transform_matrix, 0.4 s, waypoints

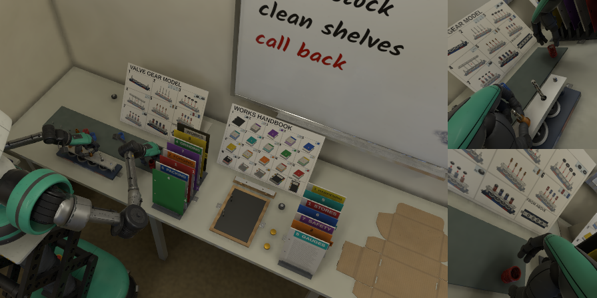R 538 -201 69, 0 1 -100, 97 -23 0, 47, tips 15 16 125, 24 78 125, 6 78 125, -10 40 66, -21 39 59. L 433 44 70, 0 -17 -99, -88 46 -8, 2, tips 18 -34 106, 19 -57 108, 7 -45 62, -10 -43 56, -22 -42 51. Base. Camera -273 -937 1576, 54 25 -80, 46 -89 3
right matrix: 0.228 0.974 0.000 0.538 0.974 -0.228 0.007 -0.201 0.007 -0.002 -1.000 0.069; gripper: 0.047; thumb: 0.015 0.016 0.125; index: 0.024 0.078 0.125; middle: 0.006 0.078 0.125; ring: -0.010 0.040 0.066; little: -0.021 0.039 0.059
left matrix: -0.471 -0.882 0.000 0.433 -0.870 0.464 -0.167 0.044 0.148 -0.078 -0.986 0.070; gripper: 0.002; thumb: 0.018 -0.034 0.106; index: 0.019 -0.057 0.108; middle: 0.007 -0.045 0.062; ring: -0.010 -0.043 0.056; little: -0.022 -0.042 0.051
base: 0.000 0.000 0.000

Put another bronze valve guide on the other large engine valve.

right matrix: 0.234 0.972 0.008 0.538 0.972 -0.234 0.007 -0.201 0.009 0.006 -1.000 0.069; gripper: 0.046; index: 0.023 0.077 0.126; middle: 0.006 0.077 0.125; ring: -0.010 0.041 0.066
left matrix: -0.470 -0.882 0.002 0.434 -0.870 0.463 -0.167 0.044 0.147 -0.080 -0.986 0.066; gripper: 0.000; thumb: 0.018 -0.036 0.105; index: 0.019 -0.054 0.106; ring: -0.010 -0.043 0.055; little: -0.021 -0.041 0.051
base: 0.000 0.000 -0.001
